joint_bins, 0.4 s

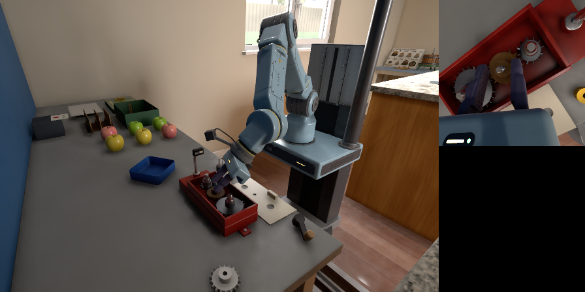R joints -16 42 19 98 113 -52 129, 648 210 868, 61 -27 -75, -41 -91 -1, 32. Torso joints 435. Camera 934 658 1214, -50 -76 -42, -83 55 -1

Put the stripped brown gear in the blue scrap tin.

126 133 126 125 126 129 130 114 128
